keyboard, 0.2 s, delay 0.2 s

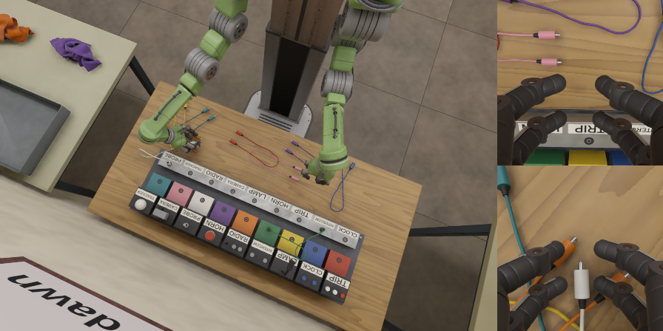R -245 1205 422, 47 86 17, 33 0 -94, 24, tips 18 -20 147, 18 20 147, -18 20 147, -18 -20 147. L 252 1073 235, 0 100 0, 92 0 -40, 24, tips 18 20 147, 18 -20 147, -18 -20 147, -18 20 147. Base. Camera 1237, 0 97 25, 100 0 0

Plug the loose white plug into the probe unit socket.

L> x1
